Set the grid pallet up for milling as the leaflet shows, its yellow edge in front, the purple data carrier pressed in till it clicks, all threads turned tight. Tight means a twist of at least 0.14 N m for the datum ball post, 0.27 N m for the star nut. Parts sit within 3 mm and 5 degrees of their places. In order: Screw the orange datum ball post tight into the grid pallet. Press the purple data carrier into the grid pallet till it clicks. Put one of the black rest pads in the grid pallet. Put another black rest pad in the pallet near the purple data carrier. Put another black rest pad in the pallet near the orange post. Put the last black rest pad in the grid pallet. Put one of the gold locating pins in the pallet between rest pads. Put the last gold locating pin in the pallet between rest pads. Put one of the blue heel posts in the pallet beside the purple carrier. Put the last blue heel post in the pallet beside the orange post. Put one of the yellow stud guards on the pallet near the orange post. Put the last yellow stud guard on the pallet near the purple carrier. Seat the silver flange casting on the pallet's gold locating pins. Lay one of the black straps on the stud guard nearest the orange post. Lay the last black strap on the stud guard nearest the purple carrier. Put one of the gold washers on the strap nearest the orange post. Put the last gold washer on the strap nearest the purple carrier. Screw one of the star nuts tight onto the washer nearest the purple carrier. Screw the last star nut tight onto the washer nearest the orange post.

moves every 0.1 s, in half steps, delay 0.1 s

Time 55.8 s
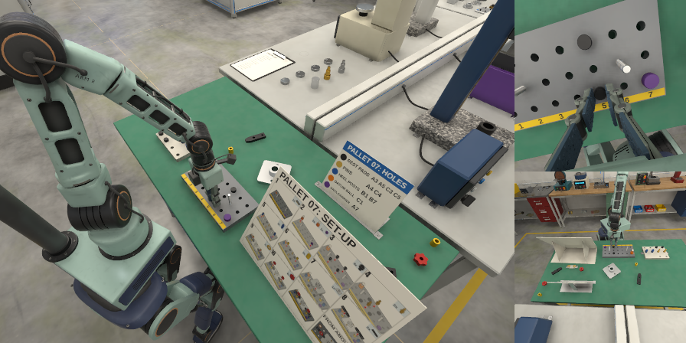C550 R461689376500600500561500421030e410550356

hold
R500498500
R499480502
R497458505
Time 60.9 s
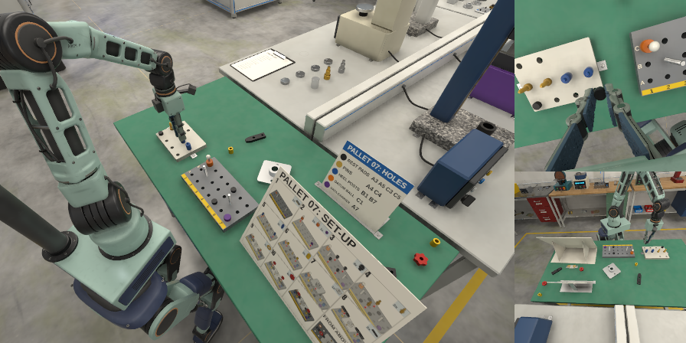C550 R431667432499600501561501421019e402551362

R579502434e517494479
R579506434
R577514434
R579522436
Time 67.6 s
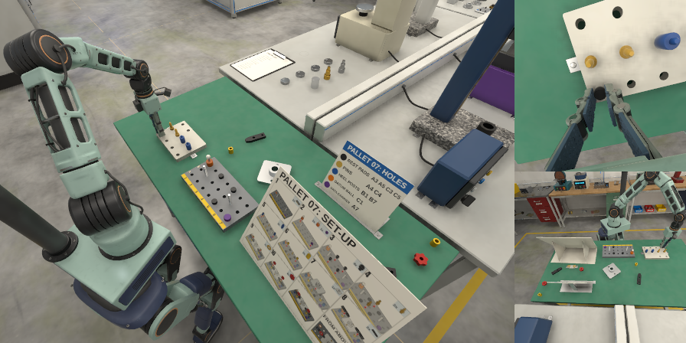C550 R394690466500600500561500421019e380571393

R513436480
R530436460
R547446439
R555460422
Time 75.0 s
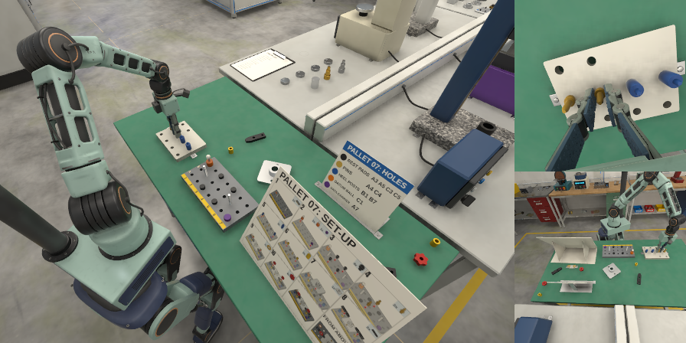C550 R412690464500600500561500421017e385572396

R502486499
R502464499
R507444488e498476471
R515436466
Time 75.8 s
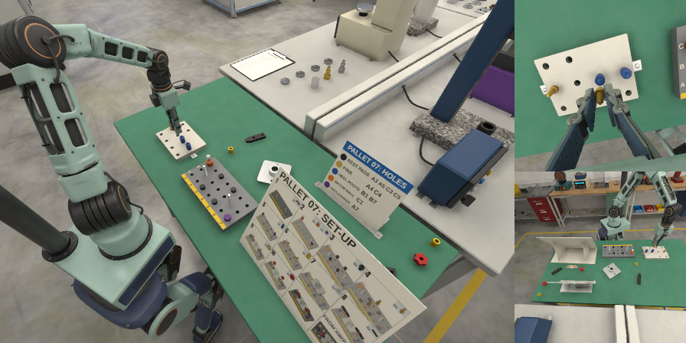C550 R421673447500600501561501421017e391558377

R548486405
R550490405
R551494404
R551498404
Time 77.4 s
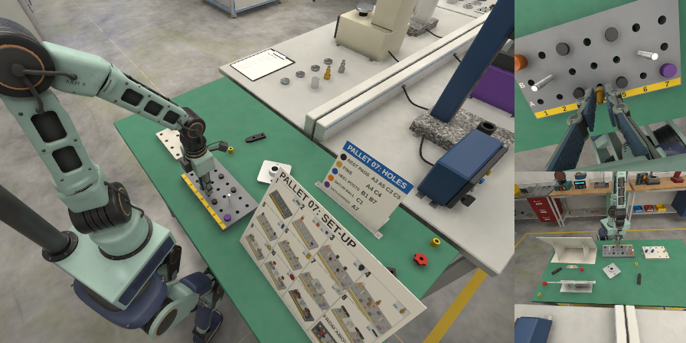C550 R455683384500600500561500421017e410548346

R501500502
hold
hold
R500502500
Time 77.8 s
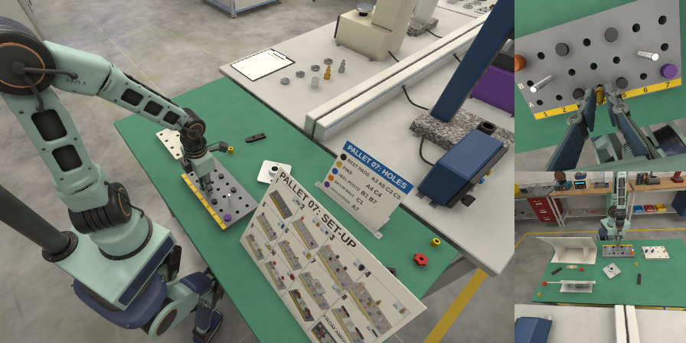C550 R455684384500600500561500421017e410548347

R501506502
R501510502
R498512501
R498512501
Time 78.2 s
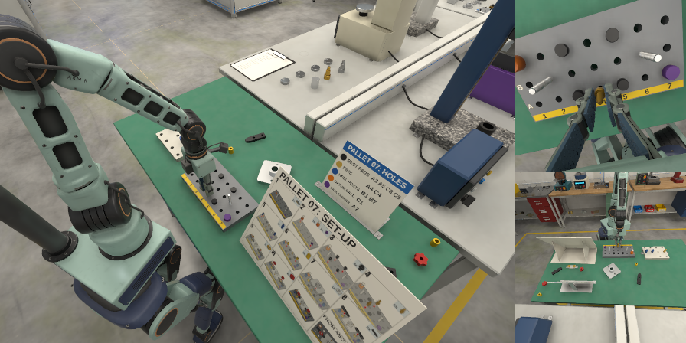C550 R455685384500600500561500421017e409549351

R500510500
R500510500
R500512500
R500512500
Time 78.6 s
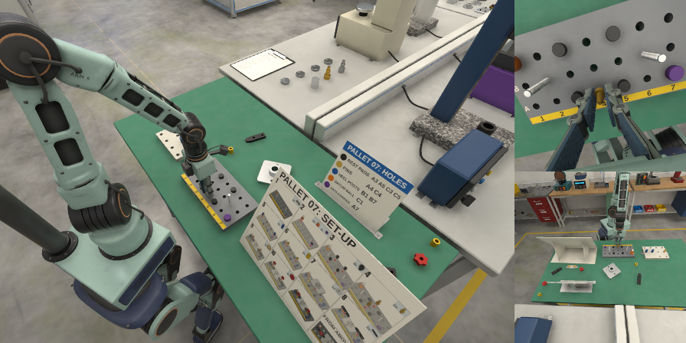C550 R455688384500600500561500421017e408549355

R500510500
hold
hold
R500502500499500498510
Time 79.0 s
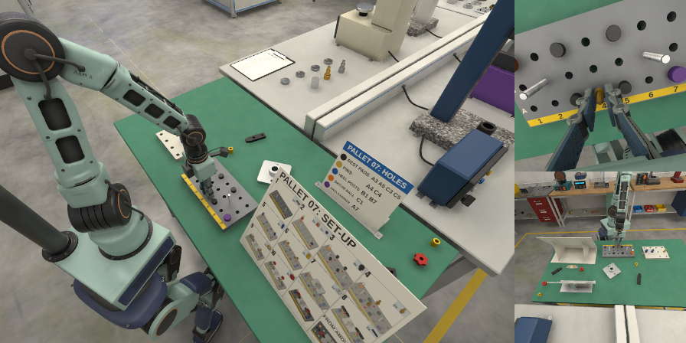C550 R455689384500600500561500421017e408550357

hold
hold
hold
R500496500
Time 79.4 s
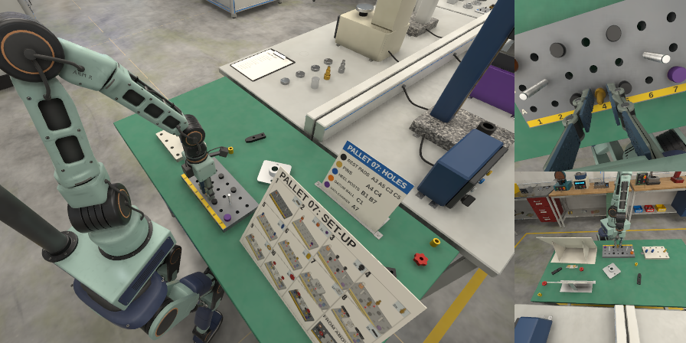C550 R455689384500600500561500421027e408550357

R500474500
R498452501501500502500
R496436501
R497426505
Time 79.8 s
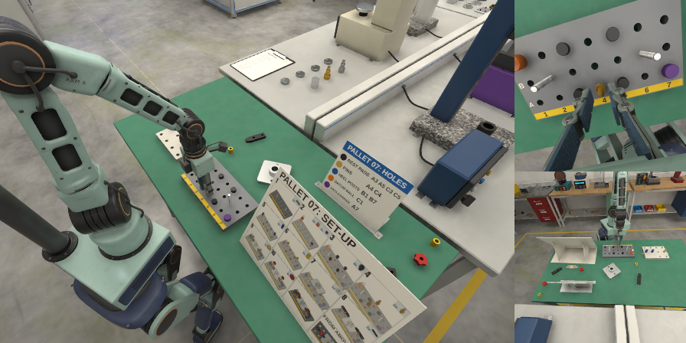C550 R454680385500600500561501421027e412548339

R490428524500502500500
R473440551498504499500
R458458579498506501500
R451472589498506501500
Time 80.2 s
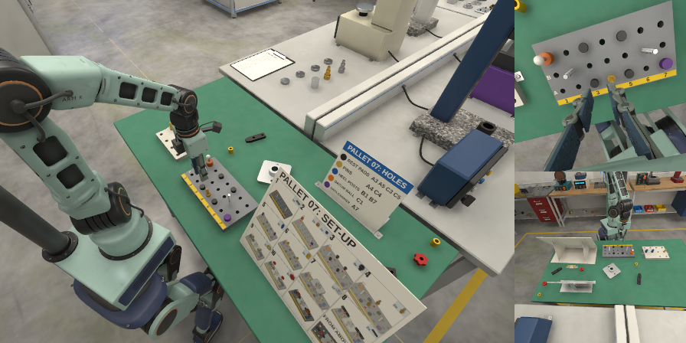C550 R449667394500600500559500419027e415548330

R449480592500506500500
R447486592501508502500
R447490592501508502500
R450496594502508501500
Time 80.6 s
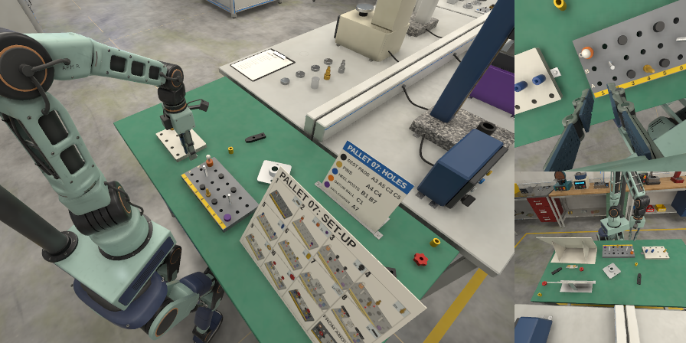C550 R438664414501600499554499416027e407548346

R448498594502508501500
R450500594502508501500
R449504596502510501500
R449508592502508501500
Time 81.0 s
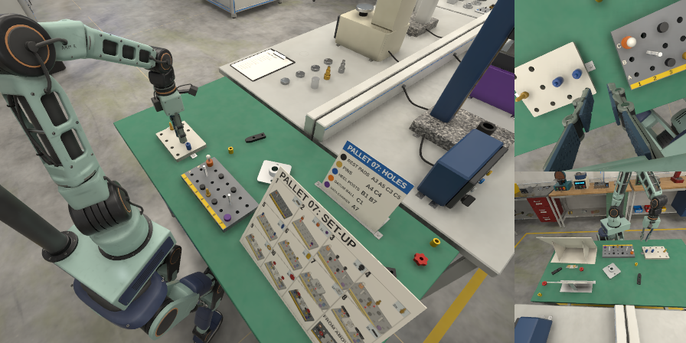C550 R427664435500600499549499413027e398552363

R451510591502508499500e456532573
R451512591502508499500e457538575
R448518594502508501500
R451522591502510501500
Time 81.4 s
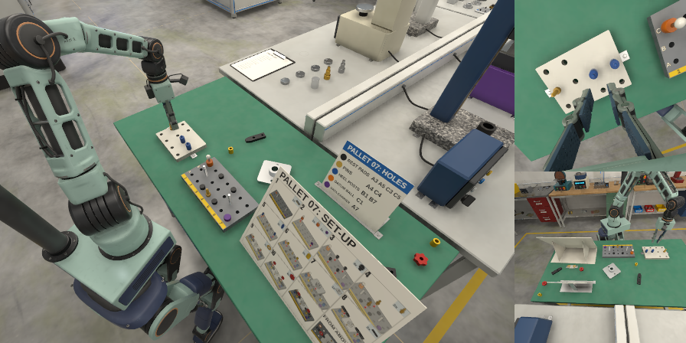C550 R415666454500600499544499410027e389560379

R453532589502508501500
R455542584502506501500
R467560566
R479576542502502499500
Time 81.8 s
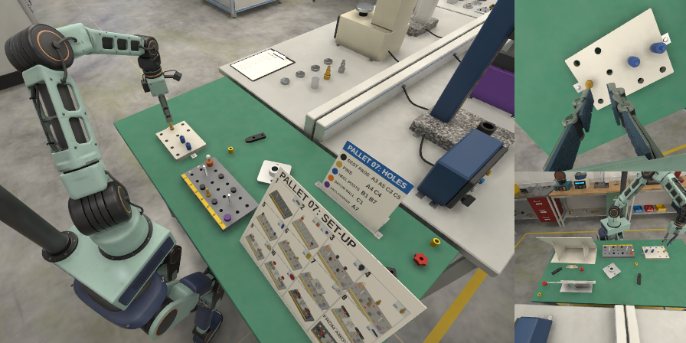C550 R406676472500600499539499408027e383571394

R491574519502502499500
R500560506
R504542501
R502526499
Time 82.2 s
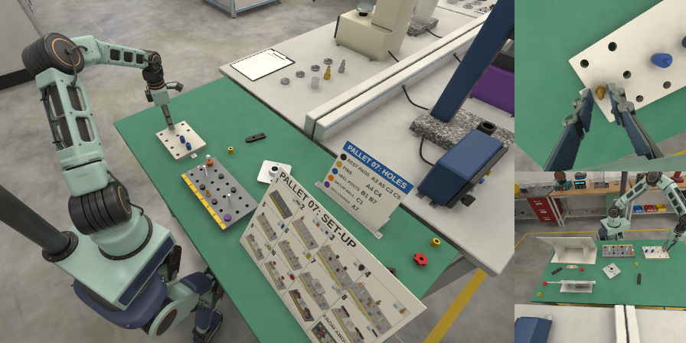C550 R405689474500600499538499408027e382577401

R500510500
hold
hold
R500500500500500500473
hold
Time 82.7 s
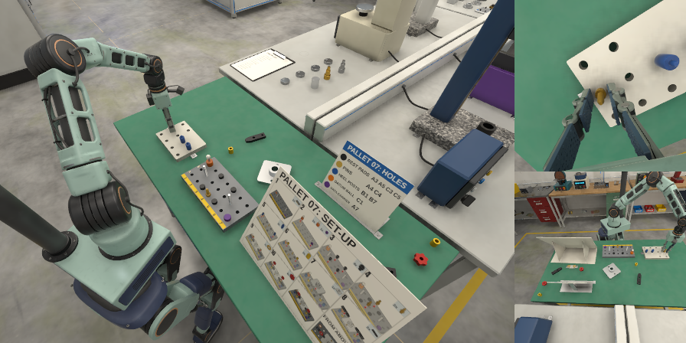C550 R404691474500600500538500408027e382578401

hold
hold
hold
hold
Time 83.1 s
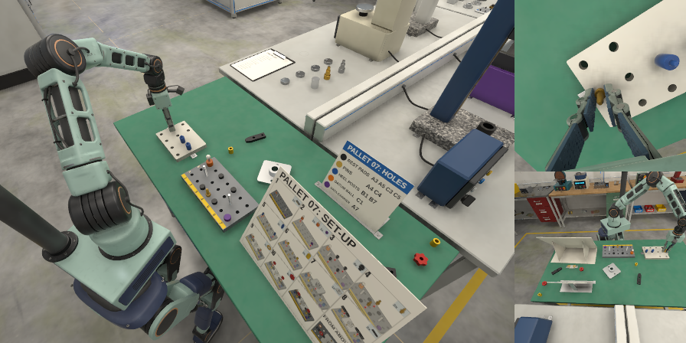C550 R404691474500600500538500408017e382578401

R502492499
R502470499
R503446497e498480480
R511428487e501470468
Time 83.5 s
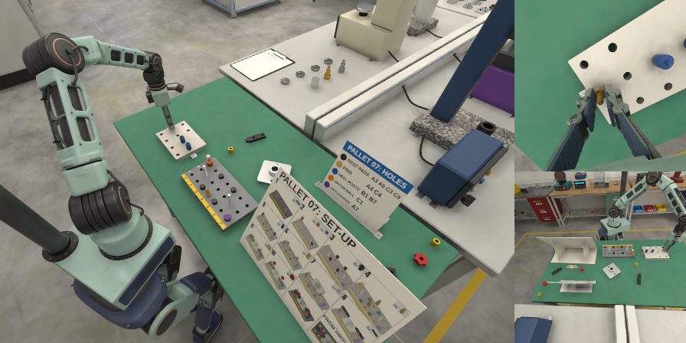C550 R405684474500600500538500408017e382575398

R523428471500504500500
R545442446498508501500
R561460424498512501500
R568474418498516501500
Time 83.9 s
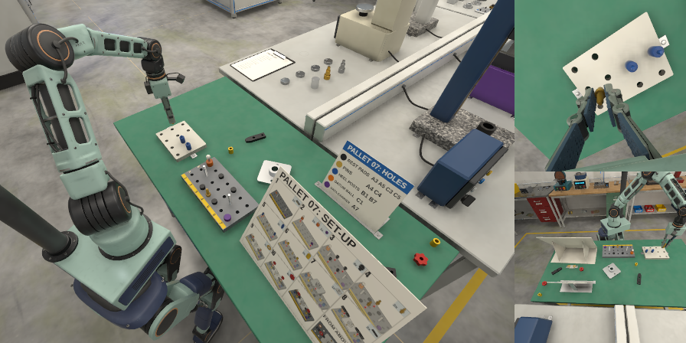C550 R414672463500600500533500406017e386565388

R568482418498518501500
R569488416498518499500
R571492415498516499500
R571494415498518501500e525474455
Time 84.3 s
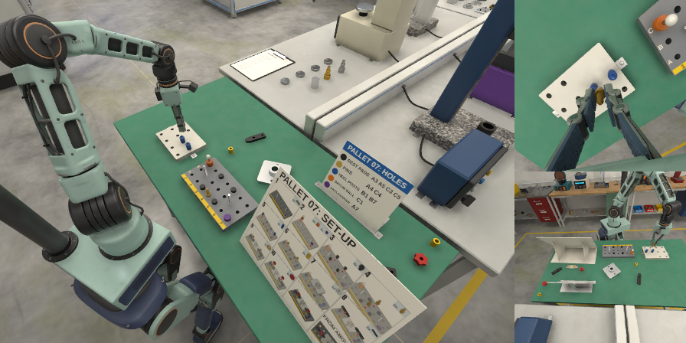C550 R429669445500600500521500402017e393557376

R572498417500518500500e523478458
R569502416499518498500
R571504415498518499500
R571508415498518499500
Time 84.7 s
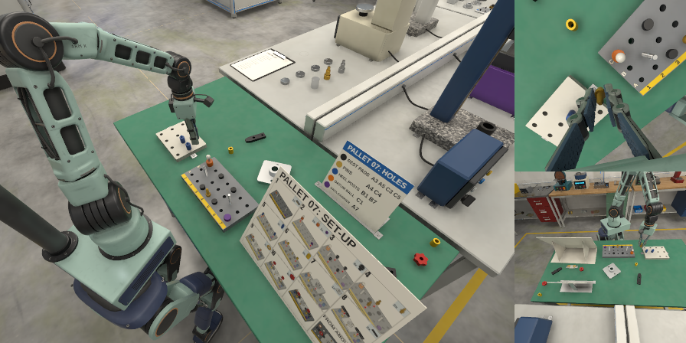C550 R445669426500600500507500400017e400553367

R570512417498516499500
R571516415498518499500
R569520420500518500500
R568532418499516498500
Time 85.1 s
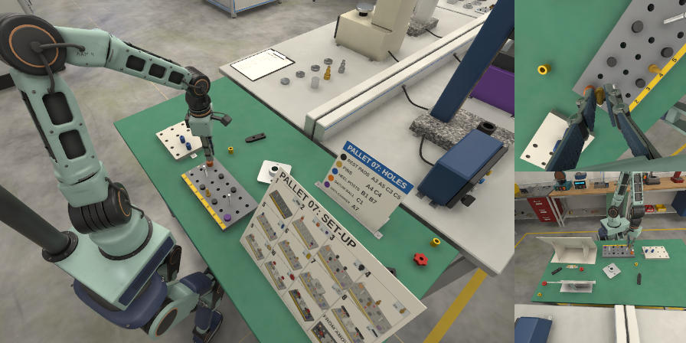C550 R461672409499600500494500400017e406551363

R561540428499512498500
R543544448499508498500
R525540472
R511530487
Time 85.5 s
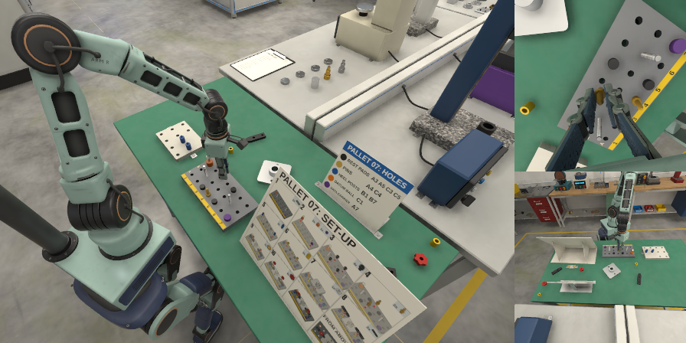C550 R470681397500600500487500401017e410553369

R503516497
hold
hold
R500500500
hold
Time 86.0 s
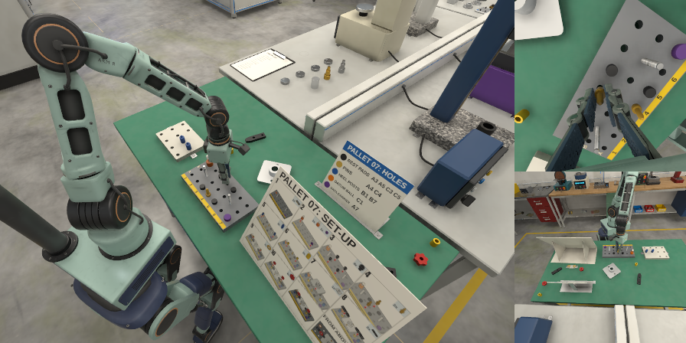C550 R471684396500600500487500401017e411554371

hold
R499504502
R497508503
R498512501
R500512500
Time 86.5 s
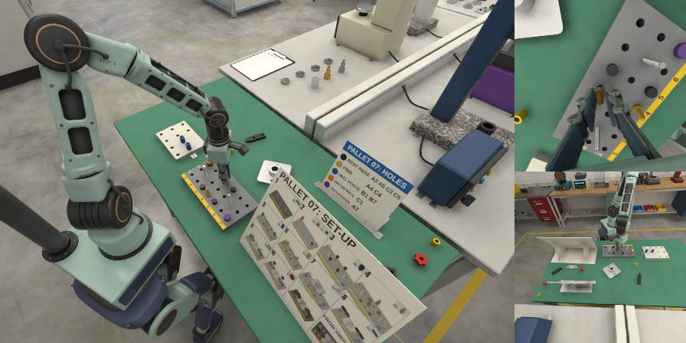C550 R471685397500600500488500401017e411555372

R500510500
R500510500
R498512501
R498512501
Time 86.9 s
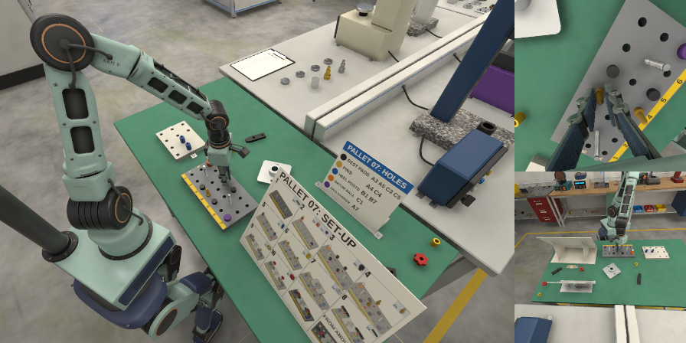C550 R471688397500600500487500401017e412556374

R498510501
R500506500e499506513
Re497504511
R498500501
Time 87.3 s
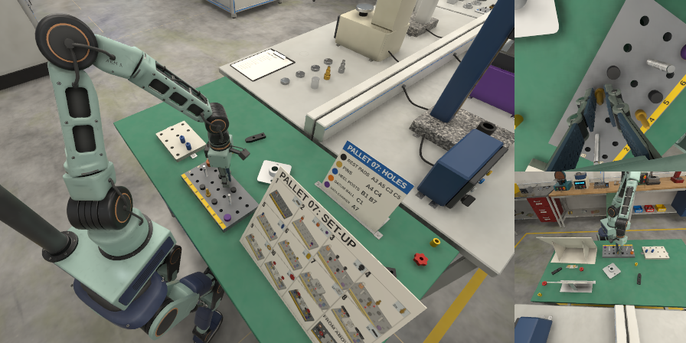C550 R471689397500600500487500401017e412556376

hold
R498500501500500500514
hold
R500500500
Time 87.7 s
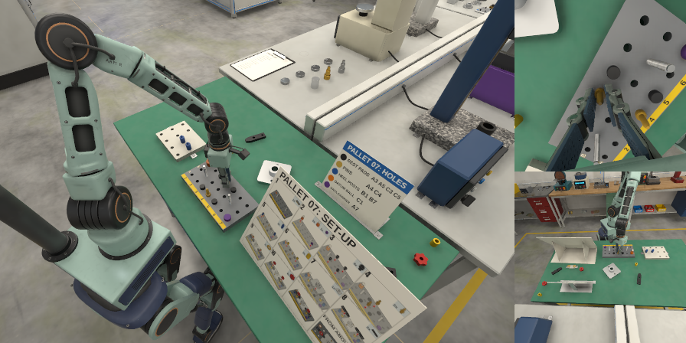C550 R470689397500600500487500401026e412556376

hold
hold
R500482500
R500456500
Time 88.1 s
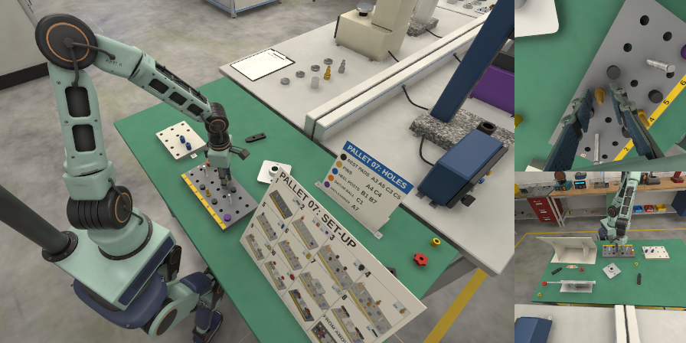C550 R471688397500600500487500401031e411556375

R499432502
R493420506
R476432526
R454450551
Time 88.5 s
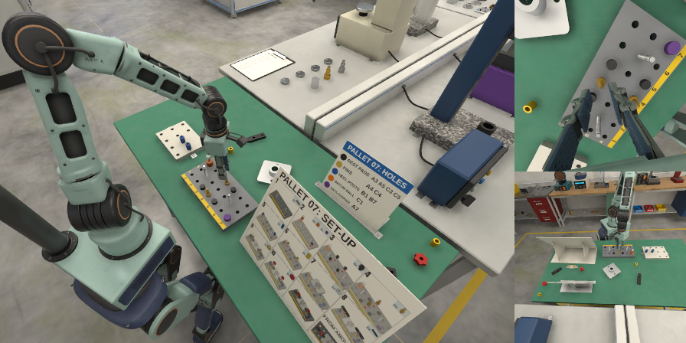C550 R468672399500600501487501401031e407551361

R439472572
R433484578
R429492579
R428498581501500502500
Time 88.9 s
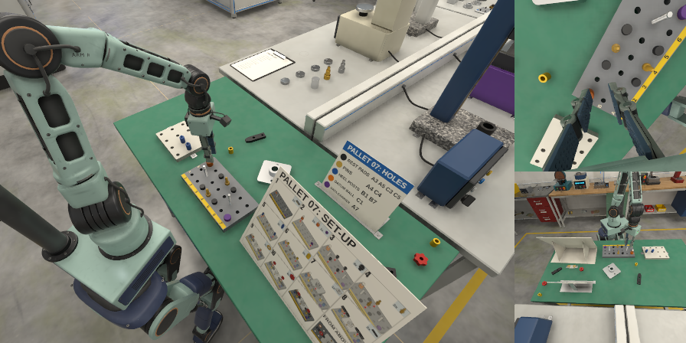C550 R454668415501600500487500401031e403551361

R428506581
R430512581
R430518581
R433528578e460528555
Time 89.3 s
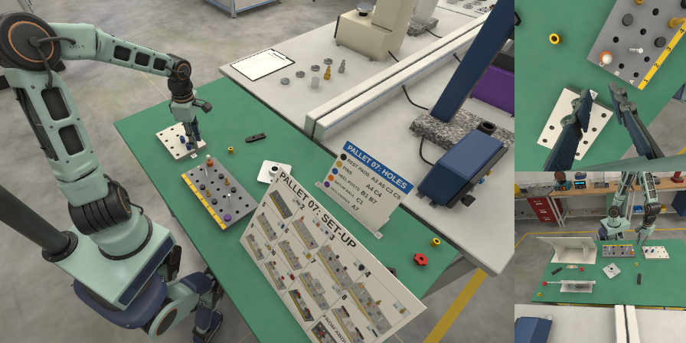C550 R438670432501600499487499401031e396554371

R442544565
R456560548
R477564528
R495558510
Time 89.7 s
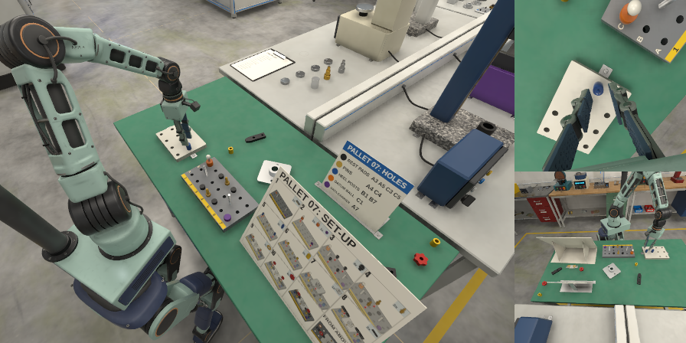C550 R428682443500600499487499401031e389561383

R502540499
R501522498
R502510499
hold
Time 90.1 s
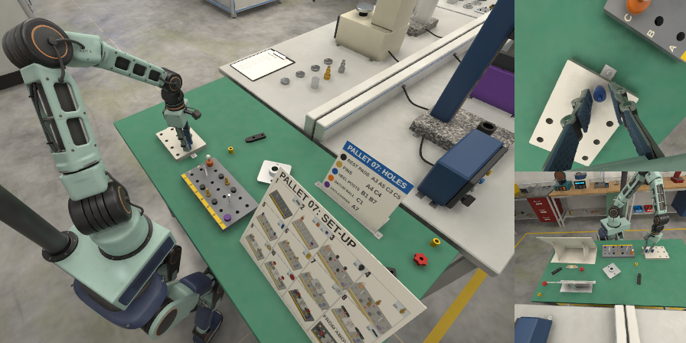C550 R428688443500600500487500401031e389563386

R500500500
hold
hold
hold
R500500500500500500469
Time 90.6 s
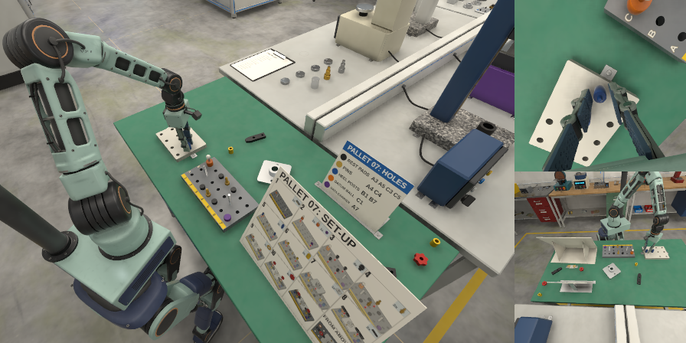C550 R428688443500600500487500401031e389563386

hold
hold
hold
hold
